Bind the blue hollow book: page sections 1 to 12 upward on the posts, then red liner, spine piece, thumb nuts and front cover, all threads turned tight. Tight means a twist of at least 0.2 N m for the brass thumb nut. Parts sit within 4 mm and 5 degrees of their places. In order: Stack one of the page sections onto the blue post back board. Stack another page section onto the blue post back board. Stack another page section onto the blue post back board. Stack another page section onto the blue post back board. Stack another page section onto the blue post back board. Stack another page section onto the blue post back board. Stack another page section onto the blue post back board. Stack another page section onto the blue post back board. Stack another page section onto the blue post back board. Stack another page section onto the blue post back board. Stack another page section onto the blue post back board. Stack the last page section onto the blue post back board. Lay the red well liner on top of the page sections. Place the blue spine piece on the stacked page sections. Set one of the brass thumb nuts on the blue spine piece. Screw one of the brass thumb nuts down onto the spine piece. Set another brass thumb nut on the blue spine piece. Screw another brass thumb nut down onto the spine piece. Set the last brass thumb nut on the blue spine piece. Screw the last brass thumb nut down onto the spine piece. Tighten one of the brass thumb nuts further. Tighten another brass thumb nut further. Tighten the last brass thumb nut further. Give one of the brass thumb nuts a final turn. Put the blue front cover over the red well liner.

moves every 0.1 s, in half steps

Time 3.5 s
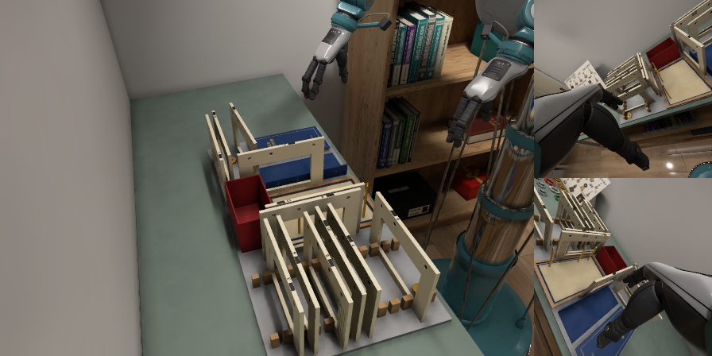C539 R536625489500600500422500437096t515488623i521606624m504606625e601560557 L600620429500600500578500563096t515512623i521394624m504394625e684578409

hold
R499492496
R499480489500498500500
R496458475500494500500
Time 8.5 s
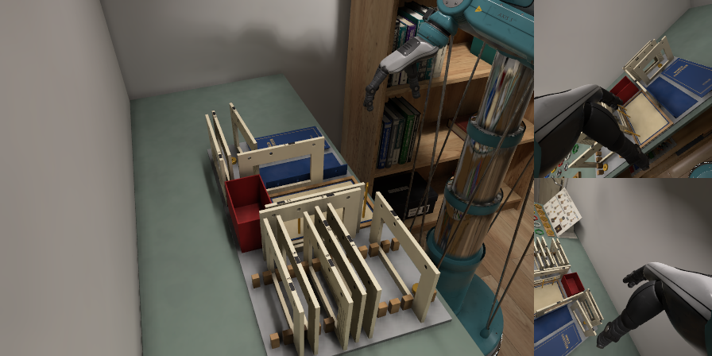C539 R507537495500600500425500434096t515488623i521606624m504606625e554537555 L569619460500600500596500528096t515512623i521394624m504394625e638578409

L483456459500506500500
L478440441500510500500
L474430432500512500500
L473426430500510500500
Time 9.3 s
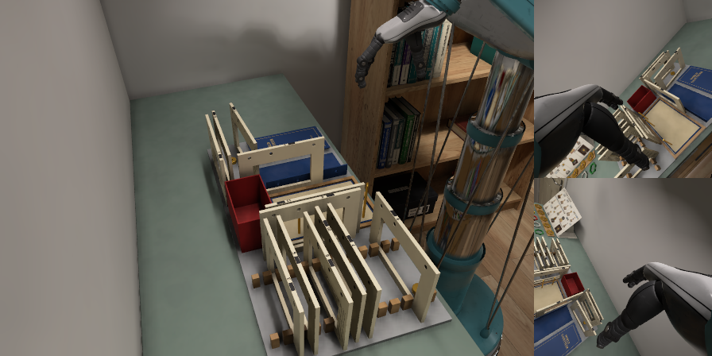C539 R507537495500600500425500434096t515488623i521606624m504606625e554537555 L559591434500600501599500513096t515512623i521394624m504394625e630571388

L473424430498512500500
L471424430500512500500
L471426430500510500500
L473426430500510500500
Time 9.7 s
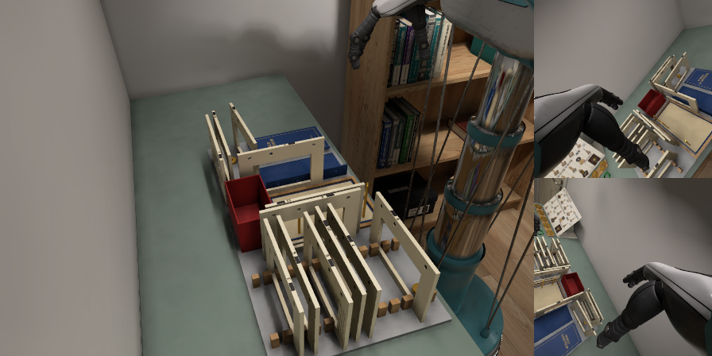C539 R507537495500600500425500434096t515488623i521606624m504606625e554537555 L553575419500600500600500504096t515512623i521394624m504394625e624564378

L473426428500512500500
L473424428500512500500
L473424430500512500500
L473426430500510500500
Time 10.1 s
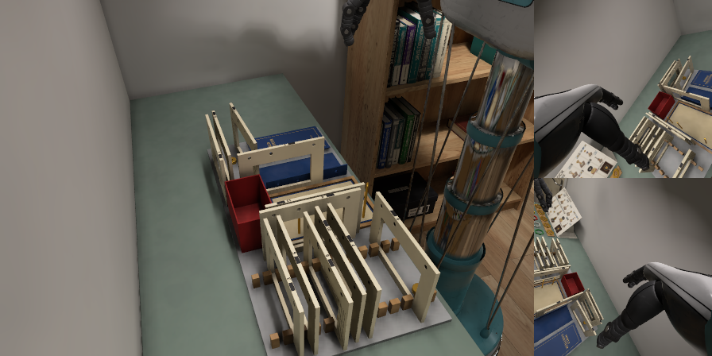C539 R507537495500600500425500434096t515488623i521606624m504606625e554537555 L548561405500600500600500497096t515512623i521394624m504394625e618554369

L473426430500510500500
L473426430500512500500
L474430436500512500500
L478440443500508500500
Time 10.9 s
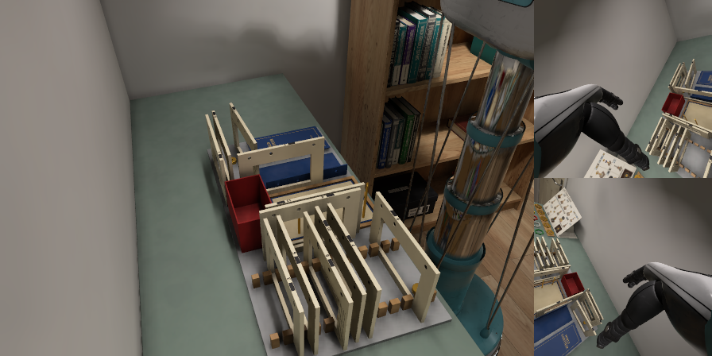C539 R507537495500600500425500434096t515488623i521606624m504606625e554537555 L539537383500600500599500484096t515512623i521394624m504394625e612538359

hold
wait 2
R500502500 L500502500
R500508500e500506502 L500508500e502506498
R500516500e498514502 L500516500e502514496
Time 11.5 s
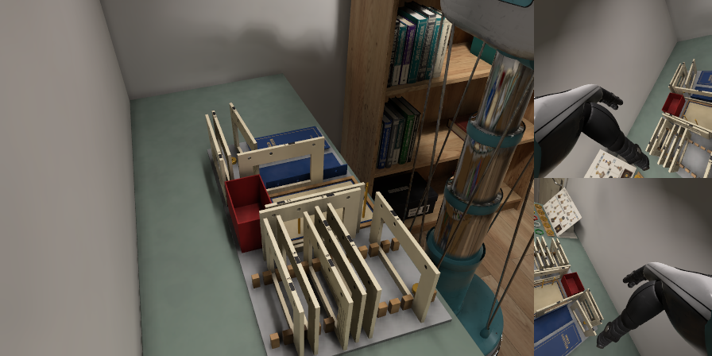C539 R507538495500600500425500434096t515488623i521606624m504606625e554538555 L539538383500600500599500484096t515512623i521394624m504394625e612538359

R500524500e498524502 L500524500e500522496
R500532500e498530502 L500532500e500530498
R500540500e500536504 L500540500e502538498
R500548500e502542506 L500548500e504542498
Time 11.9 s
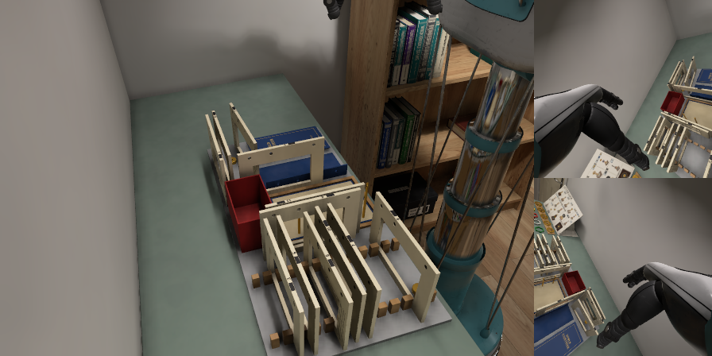C539 R507545495500600500425500434096t515488623i521606624m504606625e554544556 L539545383500600500599500484096t515512623i521394624m504394625e612544358

R500552500e502544506 L500552500e506544498
R500548500e502544504 L500548500e504544498
R500542500e500542502 L500542500e502540498
R500540500e498540502 L500540500e500540498
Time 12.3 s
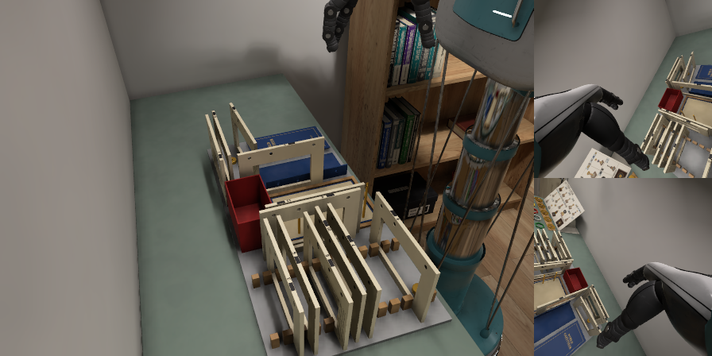C539 R507554495500600500425500434096t515488623i521606624m504606625e555553557 L539554383500600500599500484096t515512623i521394624m504394625e613554358

R500544500e500542502 L500544500e502542498
R500544500e500542502 L500544500e500542498
R500542500e498542502 L498542498e500542498
R500544500e498542500 L498544500e500542498
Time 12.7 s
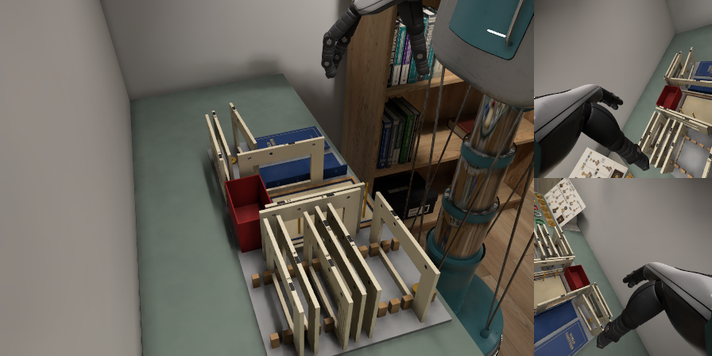C539 R507565495500600500425500434096t515488623i521606624m504606625e555562557 L539565383500600500599500484096t515512623i521394624m504394625e613563357

R500542500e498542500 L500542500e500542498
R500540500e498540500 L500540500e500540498
R500538500e498538502 L500538500e498540498
R500542500e498540502 L500542500e500542498
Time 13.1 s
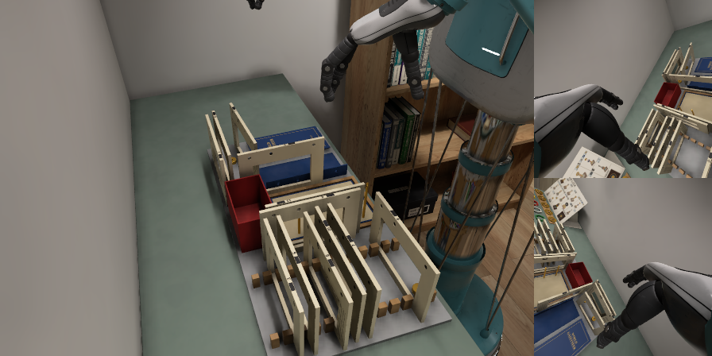C539 R507573495500600500425500434096t515488623i521606624m504606625e554571557 L539573383500600500599500484096t515512623i521394624m504394625e613571357

R500542500e498542502 L500542500e500542498
R500542500e498540500 L500542500e500540496
R498542500e498540502 L500542500e500540496
R500542500e496540502 L500542500e498542498
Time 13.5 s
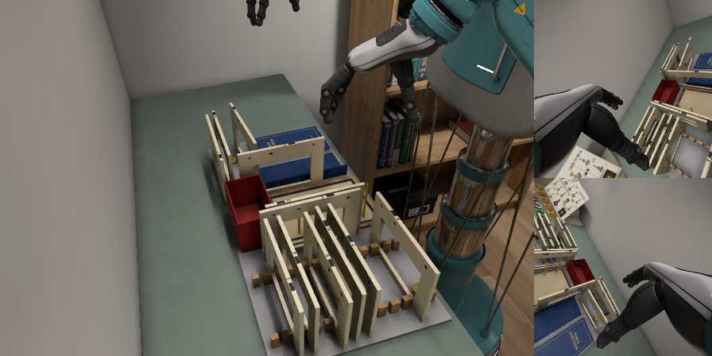C539 R507583495500600500425500434096t515488623i521606624m504606625e554580558 L539582383500600500599500484096t515512623i521394624m504394625e613580356

R500542500e496542500 L500542500e498542498
R500542500e496542500 L500542500e498542496
R500542500e496542500 L500542500e498542496
R500544500e496544502 L500544500e498544496
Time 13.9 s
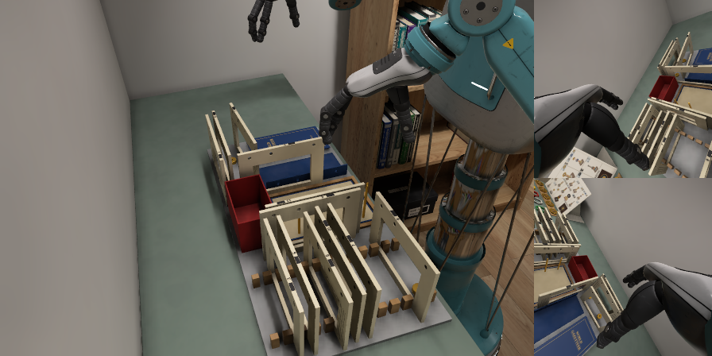C539 R507592495500600500425500434096t515488623i521606624m504606625e553589558 L539592383500600500599500484096t515512623i521394624m504394625e613589356

R500544500e496544502 L500544500e498544496
R500544500e496544500 L500544500e498544496
R500542500e496542502 L500542500e498542496
R500542500e496540502 L500542500e498540496
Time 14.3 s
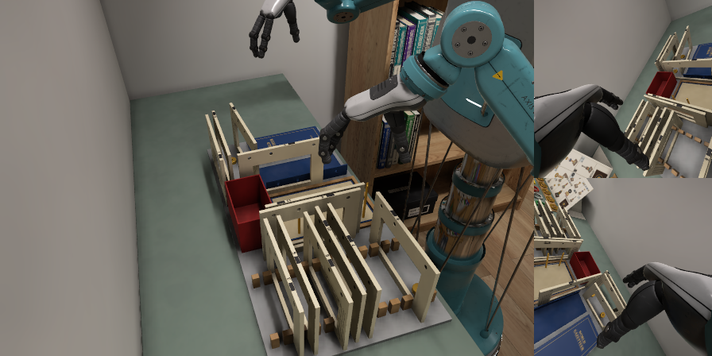C539 R507601495500600500425500434096t515488623i521606624m504606625e553599559 L539601383500600500599500484096t515512623i521394624m504394625e612599355

R500540500e494538502 L500540500e498540494
R500538500e492538503 L500538500e496540494
R500532500e490538501 L500532500e492538495
R500524500e492530499 L500524500e494528494
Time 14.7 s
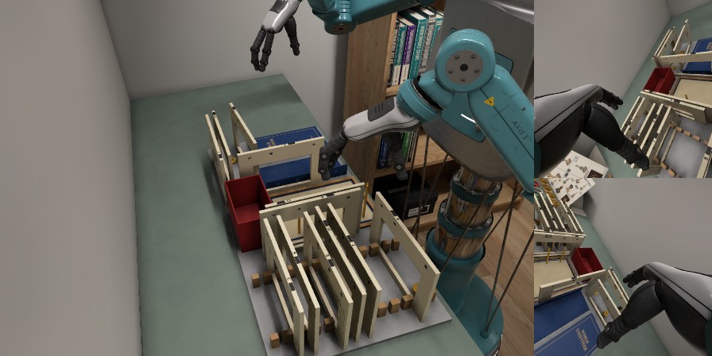C539 R507608495500600500425500434096t515488623i521606624m504606625e551607559 L539608383500600500599500484096t515512623i521394624m504394625e611607354

R500514500e496516500 L500514500e498516496
Re500504504 Le502506498
hold
hold
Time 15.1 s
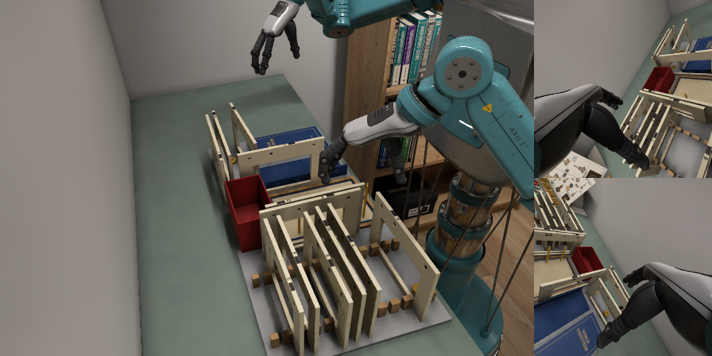C539 R507610495500600500425500434096t515488623i521606624m504606625e551609560 L539610383500600500599500484096t515512623i521394624m504394625e611609353

R500504500 L500504500
hold
E501500
E514497
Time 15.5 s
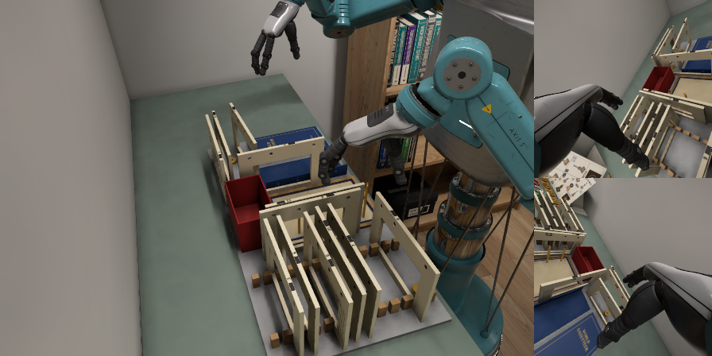C539 R507611495500600500425500434096t515488623i521606624m504606625e551609560 L539611383500600500599500484096t515512623i521394624m504394625e611609353

E539490
E565484
E576481
E565484
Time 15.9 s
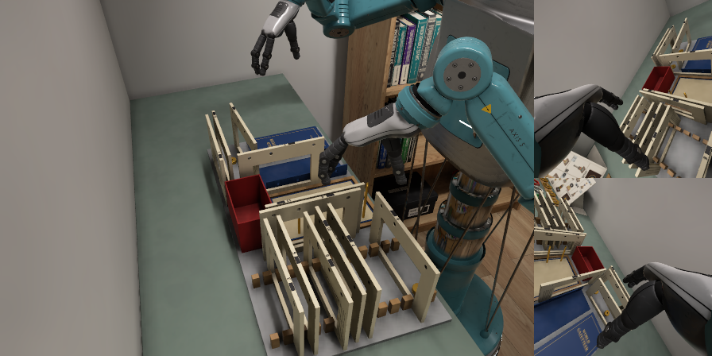C539 R507611495500600500425500434096t515488623i521606624m504606625e551609560 L539611383500600500599500484096t515512623i521394624m504394625e611609353

hold
hold
hold
hold
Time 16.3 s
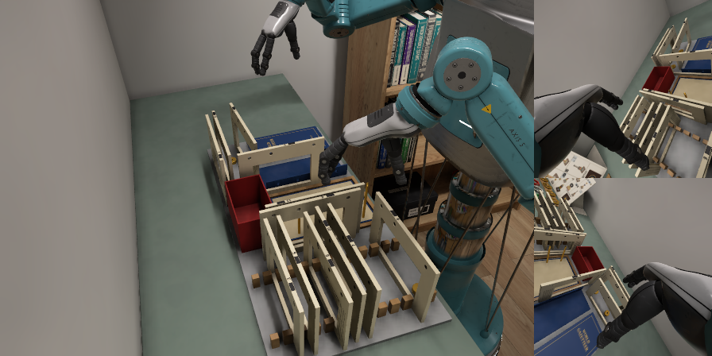C539 R507611495500600500425500434096t515488623i521606624m504606625e551609560 L539611383500600500599500484096t515512623i521394624m504394625e611609353

hold
hold
hold
hold
Li501500500
Li502500500m501500500
Lm502500500
Li502500500
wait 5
Ri501500500
Ri502500500m501500500
Rm502500500
Ri502500500m502500500
hold
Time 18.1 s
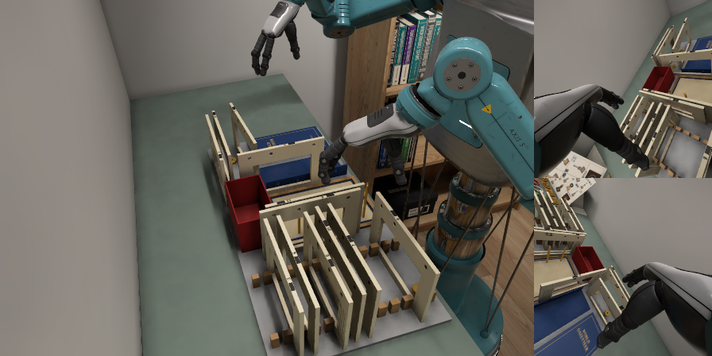C539 R507611495500600500425500434096t515488623i524605624m506606625e551609560 L539611383500600500599500484096t515512623i524395624m506394625e611609353

hold
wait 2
Le505490491
Le516470476
Le523454467
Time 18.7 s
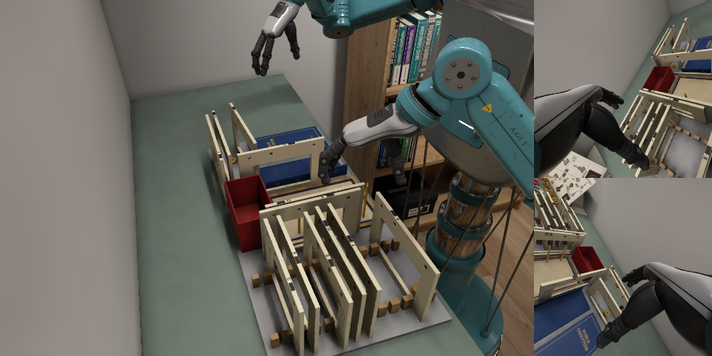C539 R507611495500600500425500434096t515488623i524605624m506606625e551609560 L539611384500600499599500484096t515512623i524395624m506394625e612606351

Le525448466
Le524448470
Le522450475
Le521452479
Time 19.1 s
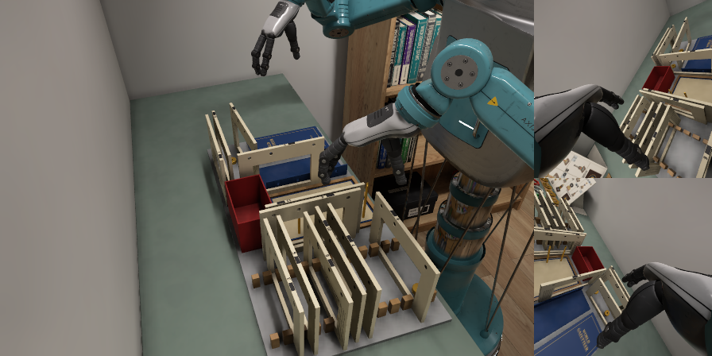C539 R507611495500600500425500434096t515488623i524605624m506606625e551609560 L539611383500600499599500484096t515512623i524395624m506394625e617595344

L500500500502500501500e515464486
hold
hold
hold
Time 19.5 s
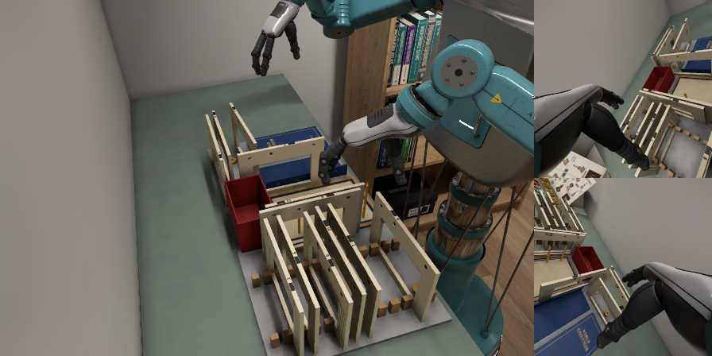C539 R507611495500600500425500434096t515488623i524605624m506606625e551609560 L539611383500600500599500484096t515512623i524395624m506394625e619591343

Re500492508
Re501474525
Re501456538
Re502448540
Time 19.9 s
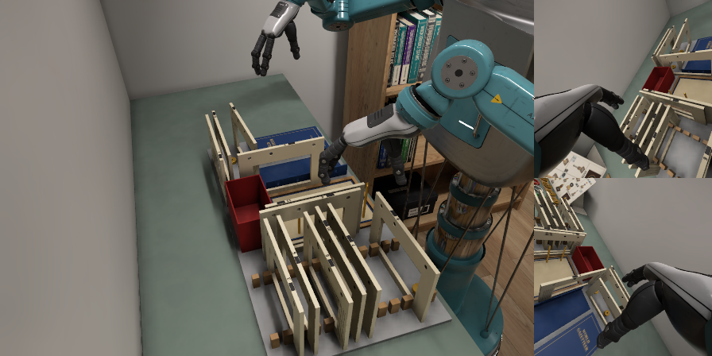C539 R507611495500600500425500434096t515488623i524605624m506606625e551604564 L539611383500600500599500484096t515512623i524395624m506394625e619591343

Re503448537
Re505450533
Re505448531
Re504464520
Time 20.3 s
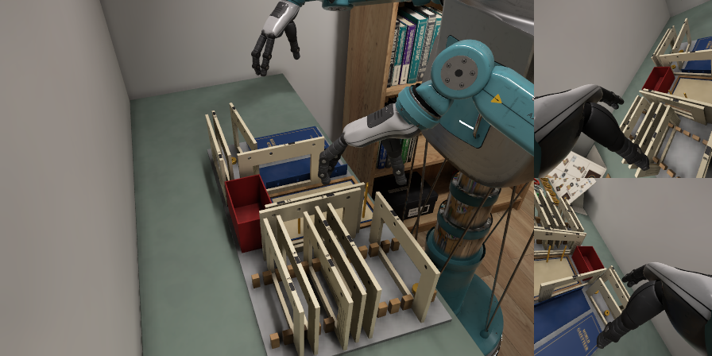C539 R507611495500600500425500434096t515488623i524605624m506606625e551593571 L539611383500600500599500484096t515512623i524395624m506394625e619591343

hold
hold
hold
R487506494500504500500t500503501i500494501m500497500
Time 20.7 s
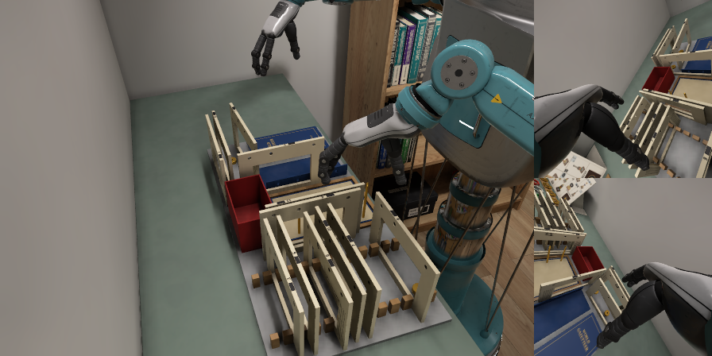C539 R507611495500600500425500434096t515488623i524605624m506606625e552591572 L539611383500600500599500484096t515512623i524395624m506394625e619591343

R472514487500508500500t500508501i500488501m500491500
R451528477500514500500t500511501i500486501m500488500
R430538468500520500500t500512500i500488500m500488500
R419544463500522500500t500511500i500489500m500488500
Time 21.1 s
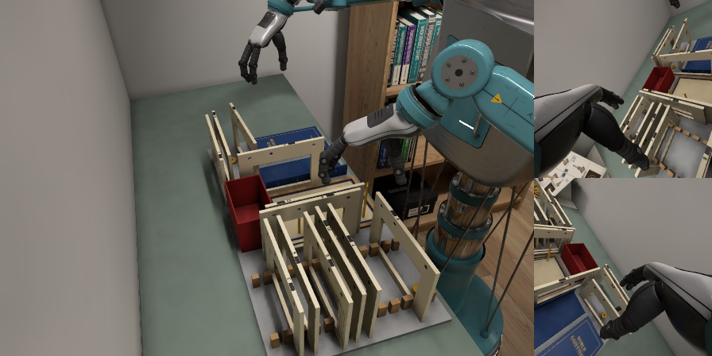C539 R497616490501600500419500441078t515499624i524590626m506595625e548594565 L539611384500600500599500484096t515512623i524395624m506394625e619591343

R414546459500524500500t500512500i500489500m500488500e470512434
R412548459501526502500t500514500i500489500m500488500
R412546461501526502500t500512500i500488500m500488500
R414548461499524502500t500511500i500488500m500488500
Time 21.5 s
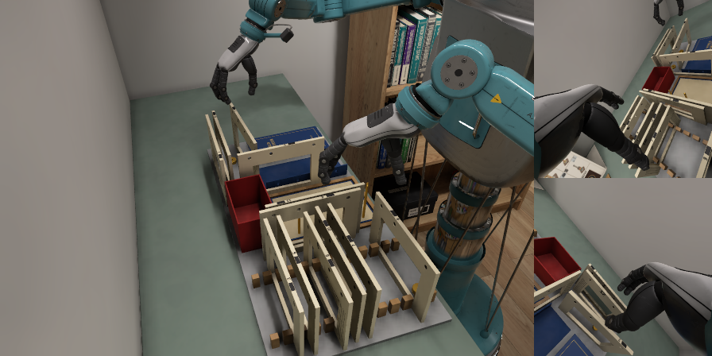C539 R479626482501600501410501457049t515514624i524576626m506580625e541596549 L539611383500600500599500484096t515512623i524395624m506394625e619591343

R416548462499524502500t500510500i500487500m500488500
R429552466499520502500t500509500i500494500m500488500
R447554474501516504500t500510500i500494500m500495500
R469552486501510504500t500503500m500495500
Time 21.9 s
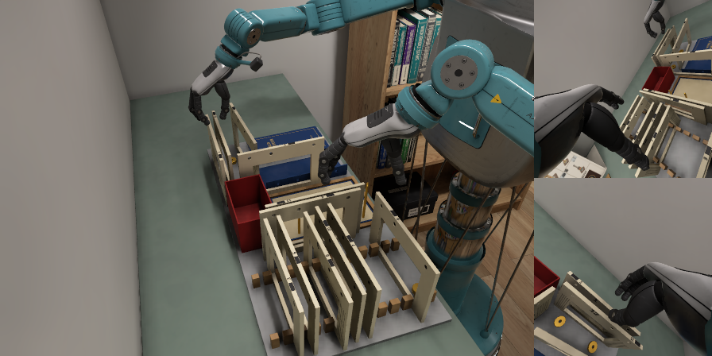C539 R465636476502600500405502469027t515524625i524566626m506567626e538598533 L539611383500600500599500484096t515512623i524395624m506394625e619591343

R487544494499504502500t500504500m500497500
R496530499t500502499i500498499m500498499
R500516500t501508498i499496498m500496498
Rt500501500i500500499m500499500
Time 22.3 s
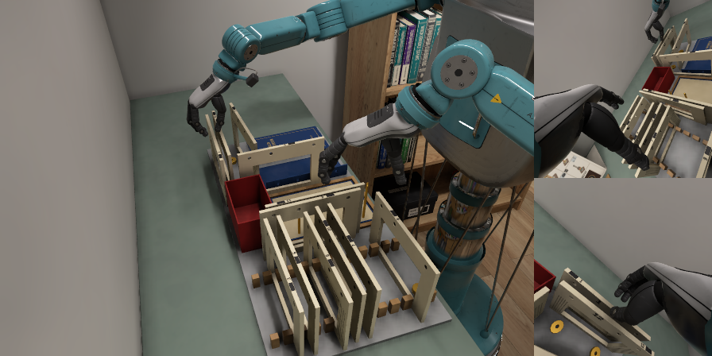C539 R462644474501600500404501472017t515530624i524561625m506563625e539600530 L539611384500600500599500484096t515512623i524395624m506394625e619591343

Rt500506499i499498500m500497500
Rt501510497i499496499m500495498
Rt501515495i499493498m500493497
Rt499495502i501503501m500503501
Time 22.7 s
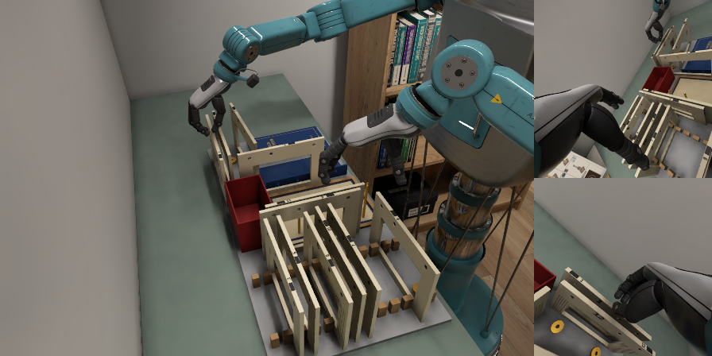C539 R462644474500600500404500472005t516538622i523558624m506559623e539600530 L539611383500600500599500484096t515512623i524395624m506394625e619591343

Ri501506502
hold
Rt500496501
hold
hold
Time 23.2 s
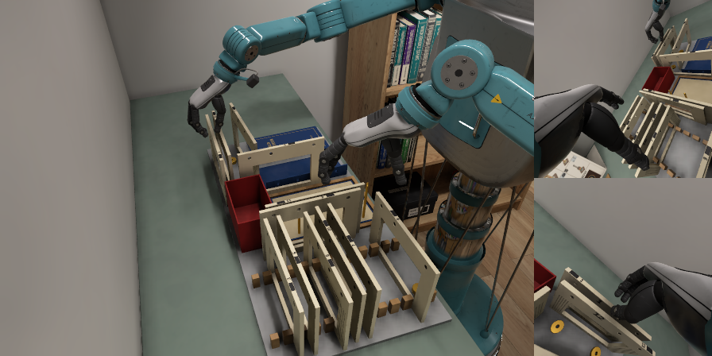C539 R462644474500600500404500472016t515531625i524562625m506563625e539600530 L539611383500600500599500484096t515512623i524395624m506394625e619591343

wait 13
R500504500
R499508502
R499512502499500502500
R498512499
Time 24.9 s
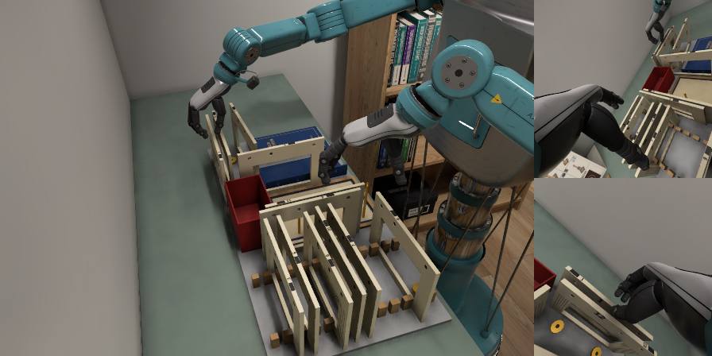C539 R462645475500600500404500472016t515531625i524562625m506563625e539601531 L539611383500600500599500484096t515512623i524395624m506394625e619591343

R494508498
R492504498
R492504498
R492508498t500504500i500497500m500498500
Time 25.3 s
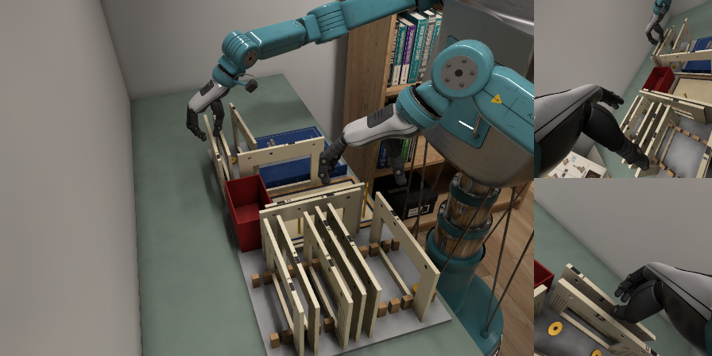C539 R461647474500600500404500472016t515531625i524562625m506563625e539601529 L539611383500600500599500484096t515512623i524395624m506394625e619591343

R495510496t500506500i500495500m500495500
R496510499t500506500i500494500
R498508499t500505500i500494500m500495500
R500504500t500505500i500501500m500495500
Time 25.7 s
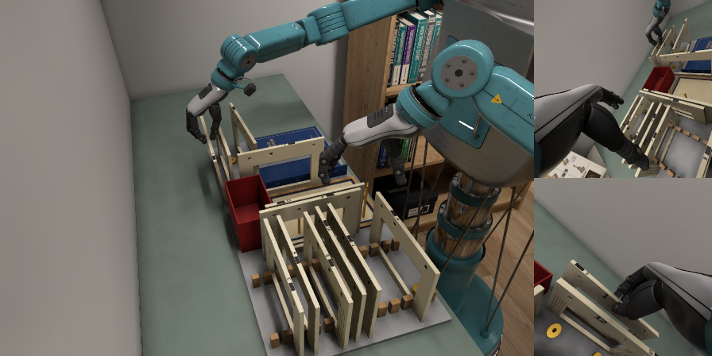C539 R460649474500600500404500472007t515536625i524558626m506558625e539601527 L539611383500600500599500484096t515512623i524395624m506394625e619591343

R504502501t500500499m500495500
R506502502t500506498i499496499m500499499
Rt501512496i499491498m500496497
R502502501t502519493i498489497m500493496
